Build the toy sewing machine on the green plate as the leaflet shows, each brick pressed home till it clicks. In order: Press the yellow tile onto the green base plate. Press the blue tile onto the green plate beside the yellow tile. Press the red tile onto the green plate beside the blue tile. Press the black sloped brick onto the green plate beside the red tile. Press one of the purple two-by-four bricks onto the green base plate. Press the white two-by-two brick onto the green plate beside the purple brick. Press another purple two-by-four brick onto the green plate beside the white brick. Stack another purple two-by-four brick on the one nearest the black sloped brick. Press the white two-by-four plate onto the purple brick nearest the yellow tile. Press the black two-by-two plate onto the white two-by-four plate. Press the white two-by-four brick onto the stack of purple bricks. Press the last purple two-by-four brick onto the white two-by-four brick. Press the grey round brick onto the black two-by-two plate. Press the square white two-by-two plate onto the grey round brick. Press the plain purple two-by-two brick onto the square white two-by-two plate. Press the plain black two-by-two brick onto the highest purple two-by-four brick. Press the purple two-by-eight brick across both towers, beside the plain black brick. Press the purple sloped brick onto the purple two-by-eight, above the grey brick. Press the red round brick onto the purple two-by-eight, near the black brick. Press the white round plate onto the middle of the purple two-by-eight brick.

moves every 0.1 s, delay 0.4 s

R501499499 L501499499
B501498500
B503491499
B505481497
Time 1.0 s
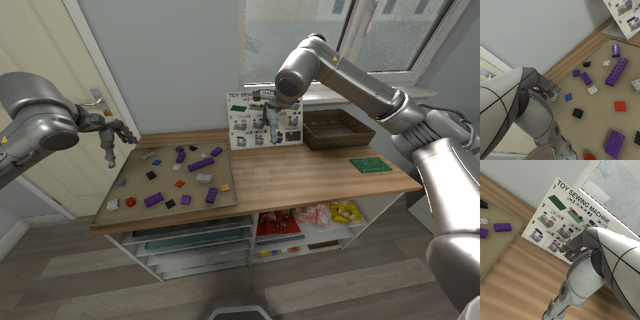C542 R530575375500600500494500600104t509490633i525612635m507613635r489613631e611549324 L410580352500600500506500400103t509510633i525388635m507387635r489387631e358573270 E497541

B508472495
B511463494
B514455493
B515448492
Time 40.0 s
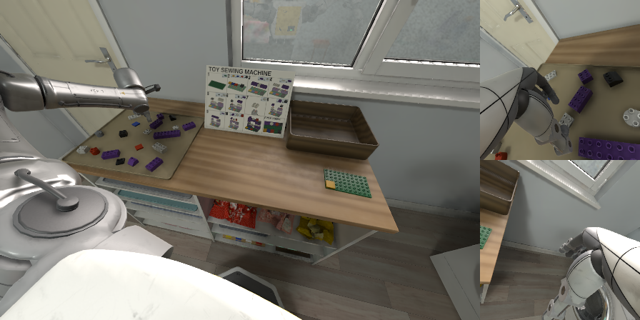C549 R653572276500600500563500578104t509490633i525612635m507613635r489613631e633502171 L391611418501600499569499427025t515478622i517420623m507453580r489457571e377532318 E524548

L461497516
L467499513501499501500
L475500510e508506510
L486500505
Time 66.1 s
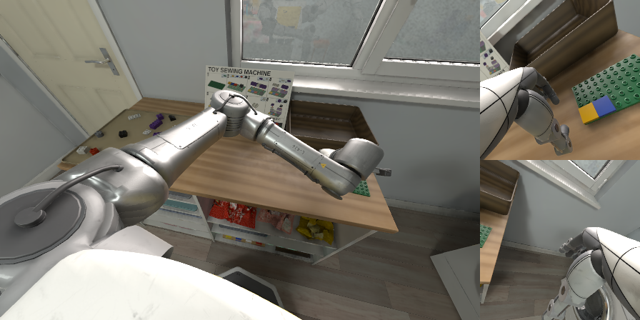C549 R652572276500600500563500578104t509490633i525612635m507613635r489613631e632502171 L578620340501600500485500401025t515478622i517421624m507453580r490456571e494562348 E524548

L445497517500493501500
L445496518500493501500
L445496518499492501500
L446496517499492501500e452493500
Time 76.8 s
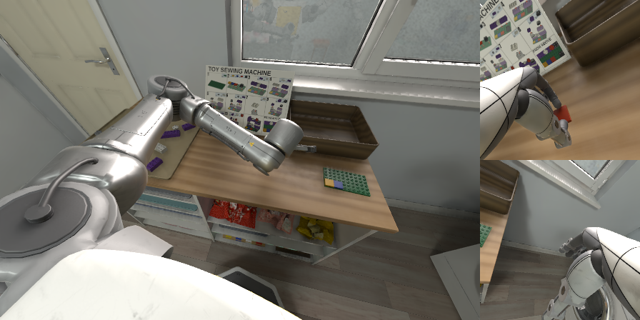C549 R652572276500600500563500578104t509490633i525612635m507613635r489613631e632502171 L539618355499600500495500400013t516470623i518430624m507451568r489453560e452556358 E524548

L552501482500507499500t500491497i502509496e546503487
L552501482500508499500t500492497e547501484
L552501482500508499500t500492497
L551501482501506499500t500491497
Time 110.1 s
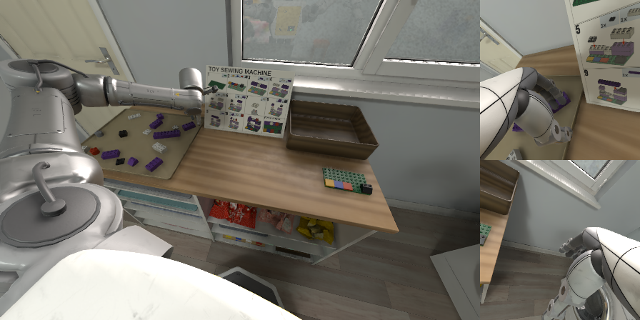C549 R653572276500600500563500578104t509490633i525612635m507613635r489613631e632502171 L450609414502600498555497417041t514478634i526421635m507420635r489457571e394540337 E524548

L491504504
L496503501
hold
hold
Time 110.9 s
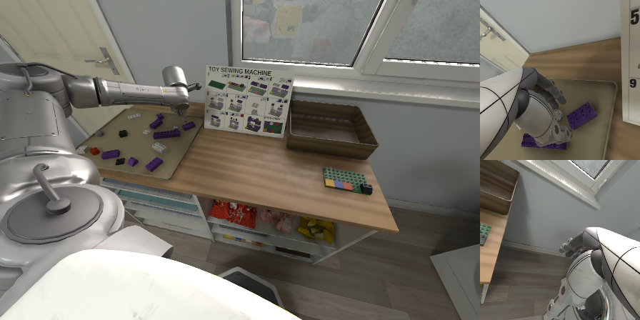C549 R653572276500600500563500578104t509490633i525612635m507613635r489613631e632502171 L434611423501600498558498418041t514478634i526421635m507420635r489457571e391541335 E524548

hold
L501499499
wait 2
L500504502
L501511506501499500500e508504507
L503519510
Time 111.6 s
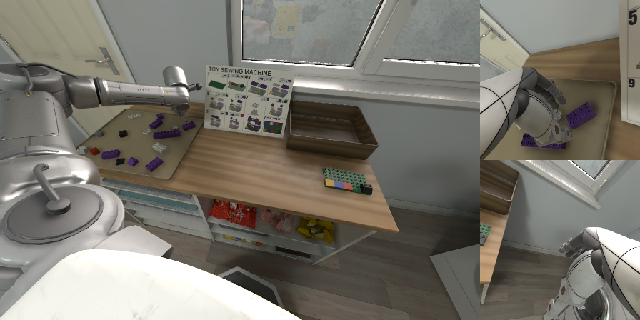C549 R653572276500600500563500578104t509490633i525612635m507613635r489613631e632502171 L434611423501600498558498418041t514478634i526421635m507420635r489457571e391541335 E524548

L503522512502500501500
L502524508
L500522503t500497500i500502500m500502500
L500516500t501494500i500505500m500505500
L500510499i500505500
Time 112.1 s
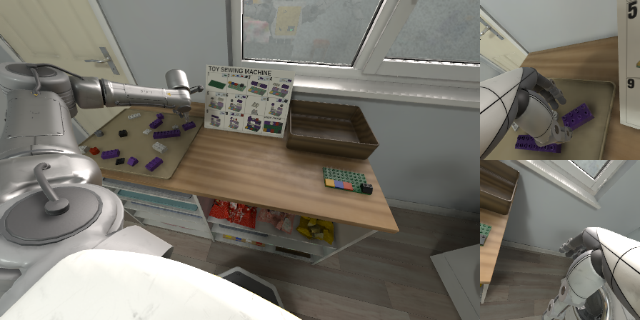C549 R653571276500600500563500578104t509490633i525612635m507613635r489613631e632502171 L435615425501600499558498419041t514478634i526421635m507420635r489457571e394542337 E524548

L500505499t501495500i500505500m500505500
Lt501495500i500505500m500505500
Lt500498500i500501500m500505500
Lt500494498i499503499m500502499
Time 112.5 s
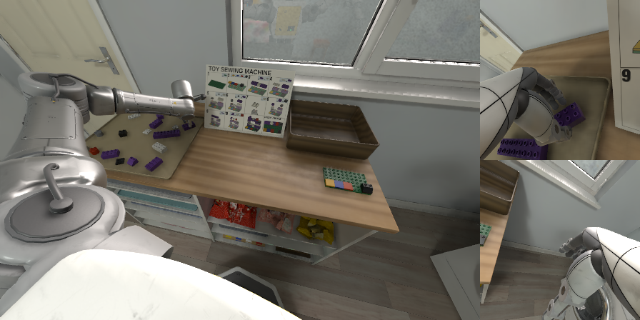C549 R653571276500600500563500578104t509490633i525612635m507613635r489613631e632502171 L436625428501600500558500419036t514475634i526423635m507422635r489457571e396547339 E524548

Lt502480494i498510497m500508496r500500497
Lt503468488i498516495m499514494
Lt504466486i498518494m499516493r500500497
Lt503466487r500500497
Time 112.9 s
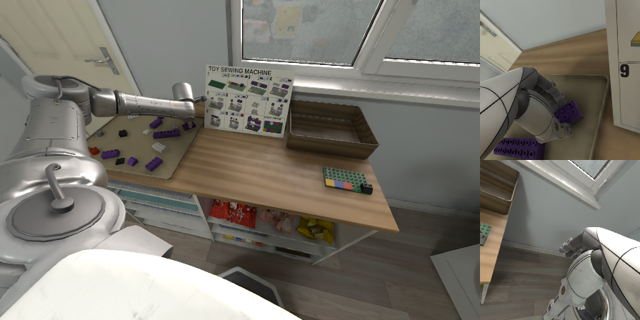C549 R653571276500600500563500578104t509490633i525612635m507613635r489613631e632502171 L436626428500600500558500419029t515472635i526427636m507427636r489457571e396548339 E524548

L499498500t503467487r500500497
L500490499t503467487r500500497
L502481496t503467487r500499497
L513476484500503500500t503467487r500499497
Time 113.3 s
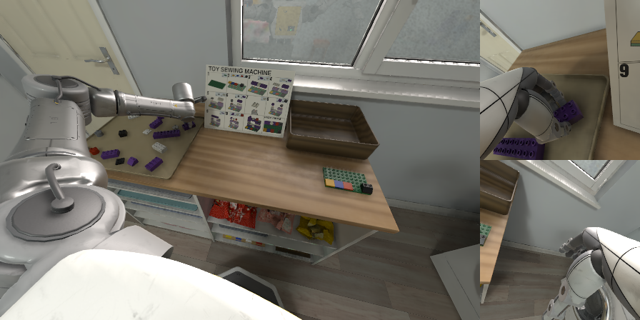C549 R653571276500600500563500578104t509490633i525612635m507613635r489613631e632502171 L436626428500600500558500419025t515469634i526428635m506427635r489457568e396548339 E524548

L526478471500506500500t503467487r500499497
L536484465500508500500t503467487r500499497e497490497
L543491464500508500500t503467487e503494502
L547497467499509500500t503467487r500499499
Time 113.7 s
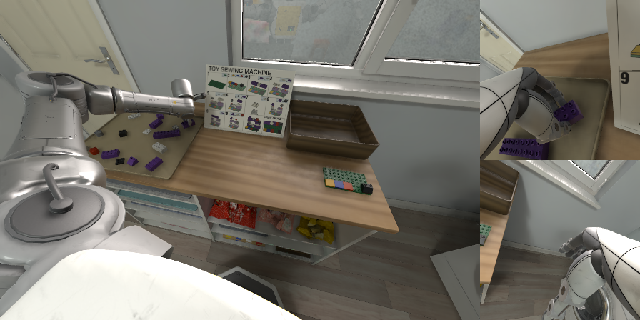C549 R653571276500600500563500578104t509490633i525612635m507613635r489613631e632502171 L436621427501600500558500418025t515469634i525428635m506428635r489456564e396546339 E524548

L550500469499509500500t503467487r500498499
L551502471499509500500t503467487
L551503472499509500500t503467487e522508516
L551504472499509500500t502467487e525508517
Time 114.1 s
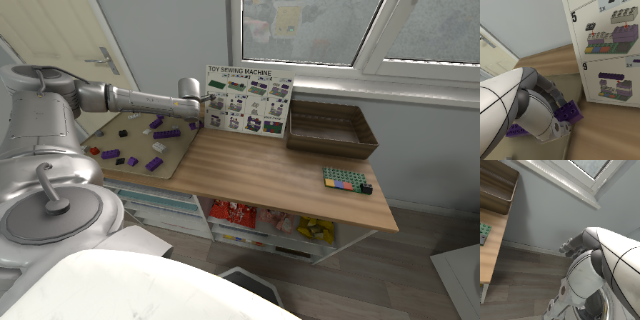C549 R653571276500600500563500578104t509490633i525612635m507613635r489613631e632502171 L452616413500600501548501412025t515469634i525428635m506428635r489455561e394542337 E524548

L552504473500509500500t502467487e528510518
L552505474500509500500t502467487e531514517
L552505475499509499500t502467487e533513517
L551505475499509499500t502467487e537512517
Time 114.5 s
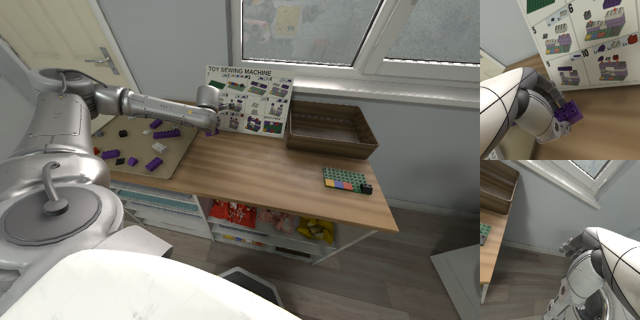C549 R653572276500600500563500578104t509490633i525612635m507613635r489613631e632502171 L473617401500600500536500407025t515469634i525428635m506428635r489453560e400546342 E524548

L551505475500509500500t502467487e538513515
L551504476500509500500t502467487e541511514
L552504476500509499500t502467487
L552503476500509499500t502467487
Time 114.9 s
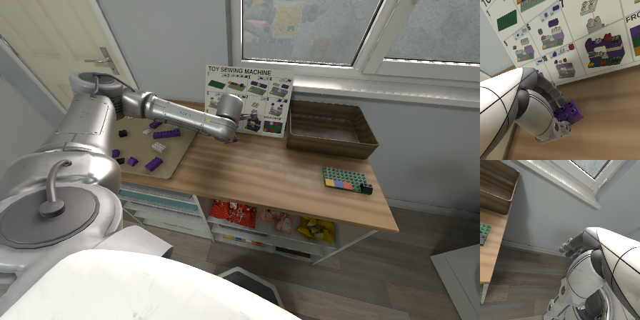C549 R653571276500600500563500578104t509490633i525612635m507613635r489613631e632501171 L495619390500600500524500403025t515469634i525428635m506428635r489453560e413550349 E524548

L552502477500509500500t502467487
L552501478500509500500t502467487e547508506
L552501478500509499500t502467487e548504504
L552499478500509499500t502467487e547502502
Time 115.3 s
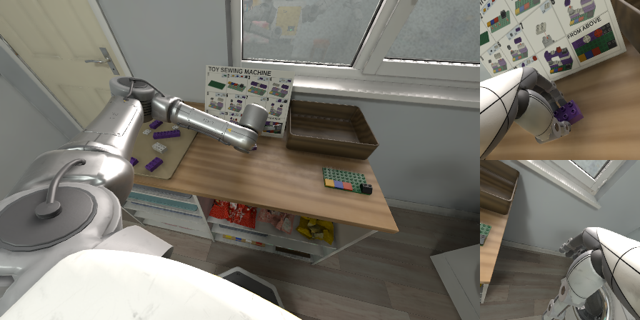C549 R653572276500600500563500578104t509490633i525612635m507613635r489613631e632502171 L517622380500600500511500401025t515469634i525428635m506428635r489453560e429555355 E524548

L552499479500509499500t502467487e548504499
L553496480500509499500t501467487e549504496
L553495481500509500500t501467487e548502494
L553494481500509499500t501467487e547500492
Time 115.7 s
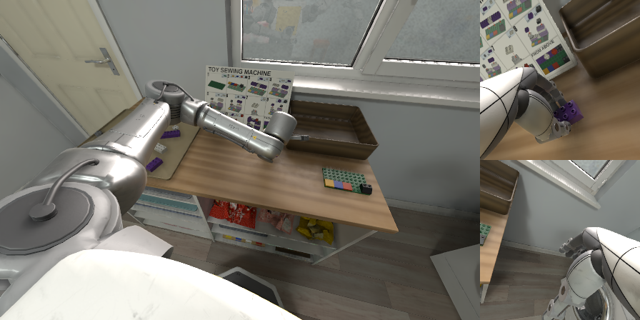C549 R653572276500600500563500578104t509490633i525612635m507613635r489613631e632501171 L540623371500600500498500400025t515469634i525428635m506428635r489453560e449559358 E524548

L553493482500509499500t501467487e546497490
L552492483500508499500t501467487m500516494
L551492483500507499500t501467487
L547494484t501467487
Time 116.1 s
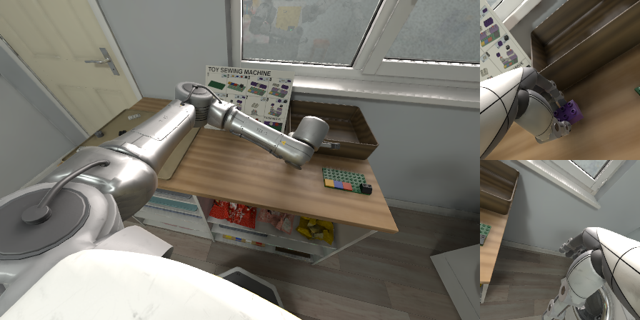C549 R652572276500600500563500578104t509490633i525612635m507613635r489613631e631501171 L563621363499600500485500401025t515469634i525428635m506428635r489453560e469559357 E524548

L542497486t501467487e541499481
L532503490t501467487
L523506493t501467487
L513509496t501467487
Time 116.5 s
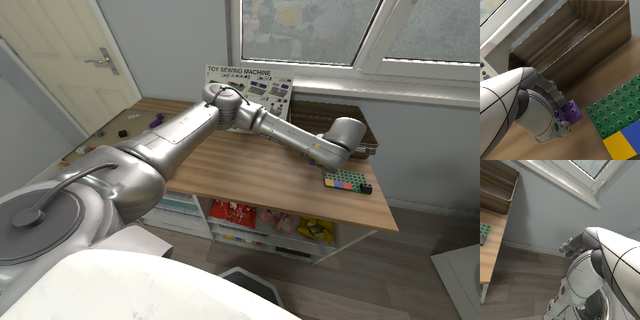C549 R652571276500600500563500578104t509490633i525612635m507613635r489613631e631502171 L585618356499600499474499403025t515469634i526428635m507428635r489453560e488558351 E524548

L505509498t501467487
Lt501467487
L499501500t501467487
Lt501467487
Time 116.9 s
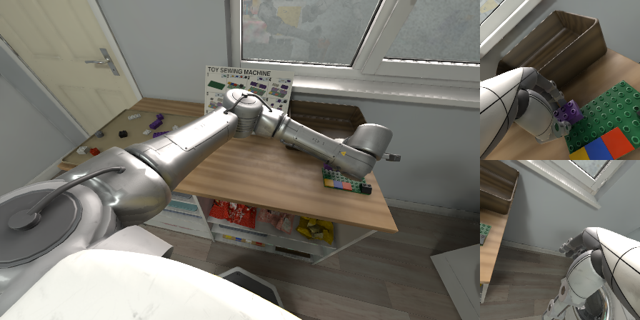C549 R652572276500600500563500578104t509490633i525612635m507613635r489613631e631502171 L598621352499600499474499403025t515469634i526428635m507428635r489453560e502559345 E524548

Lt501467487
Lt501467487
Lt501467487
Lt501467487
Lt501467487
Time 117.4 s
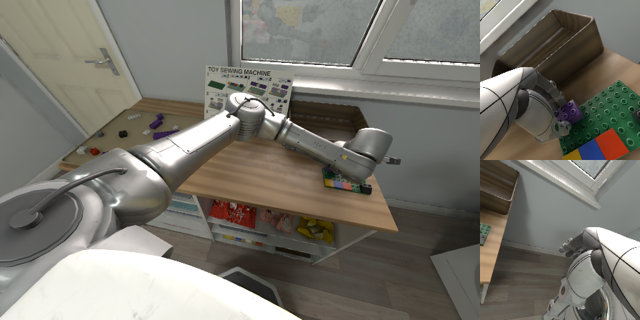C549 R652572276500600500563500578104t509490633i525612635m507613635r489613631e631502171 L599623352500600500474500403025t515469634i526428635m507428635r489453560e504561343 E524548

L498499500t501467487
L497498500t501467487
Lt501467487
Lt501467487
Lt501467487
Lt501467487
L498500499t501467487
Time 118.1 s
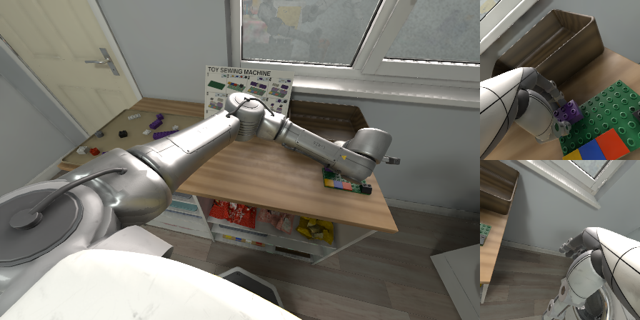C549 R652572276500600500563500578104t509490633i525612635m507613635r489613631e631502171 L599623352500600500474500403025t515469634i526428635m507428635r489453560e504561343 E524548

L497502499500498500500t501467487
L497503499t501467487
L498503499500498500500t501467487
L499504499t501467487
L499505499t501467487
L499507499t501467487
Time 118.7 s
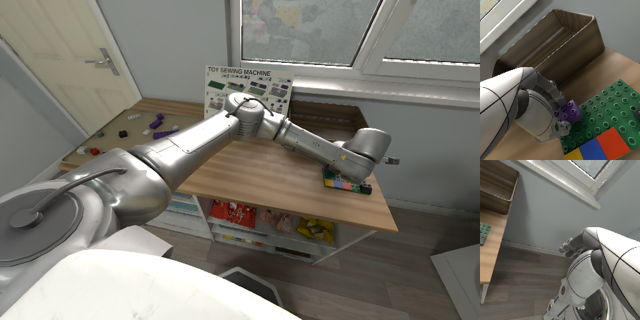C549 R652572276500600500563500578104t509490633i525612635m507613635r489613631e631502171 L598623352500600500475500403025t515469634i526428635m507428635r489453560e503562343 E524548

L498508500t501467487
L498511500t501467488i498517495
L499515500t501467488
L499516500t504466487
